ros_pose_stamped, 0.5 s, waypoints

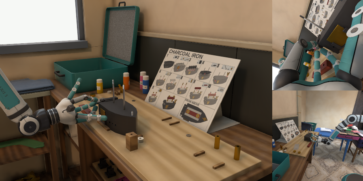R 829 258 91, 89 45 10, -12 44 -89, 19, tips 0 -17 147, 113 -37 129, 8 15 143, -12 14 146, -113 -37 129. Base. Camera 898 -703 428, 10 95 -29, 99 -11 -1
pose: {position: {x: 0.8292, y: 0.2583, z: 0.0905}, orientation: {x: -0.476, y: 0.471, z: -0.235, w: 0.705}}
gripper: {position: 0.0189}
thumb: {thumb_x: 0.0000, thumb_y: -0.0171, thumb_z: 0.1466}
index: {index_x: 0.1130, index_y: -0.0366, index_z: 0.1290}
middle: {middle_x: 0.0081, middle_y: 0.0150, middle_z: 0.1430}
ring: {ring_x: -0.0119, ring_y: 0.0137, ring_z: 0.1459}
little: {little_x: -0.1125, little_y: -0.0371, little_z: 0.1293}
base: {forward: 0.0000, left: 0.0000, turn_left: 0.000}

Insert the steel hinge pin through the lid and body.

pose: {position: {x: 0.8279, y: 0.2595, z: 0.0905}, orientation: {x: -0.476, y: 0.471, z: -0.235, w: 0.705}}
gripper: {position: 0.0175}
thumb: {thumb_x: 0.0000, thumb_y: -0.0144, thumb_z: 0.1466}
index: {index_x: 0.1129, index_y: -0.0366, index_z: 0.1290}
middle: {middle_x: 0.0093, middle_y: 0.0125, middle_z: 0.1462}
ring: {ring_x: -0.0098, ring_y: 0.0130, ring_z: 0.1469}
little: {little_x: -0.1139, little_y: -0.0376, little_z: 0.1281}
base: {forward: -0.0001, left: 0.0001, turn_left: 0.000}
